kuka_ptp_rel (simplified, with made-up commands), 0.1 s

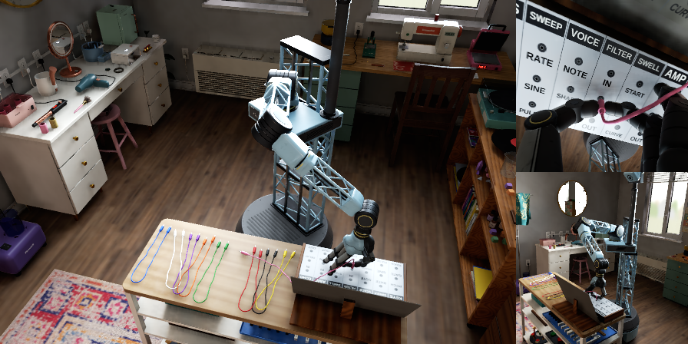R joints -42 78 55 87 102 -58 -23, 268 718 75, 8 1 -100, 83 -56 6, 5, tips 0 -16 157, 30 95 176, 0 13 160, -30 102 174. Torso joints 614. Base. Camera 1189 1318 1410, -46 -62 -63, -80 60 0

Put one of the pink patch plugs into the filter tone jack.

PTP_REL {A1 0.06, A2 0.32, A3 0.17, A4 -0.42, A5 0.50, A6 -0.25, A7 -0.63}
GRIP(0.0)
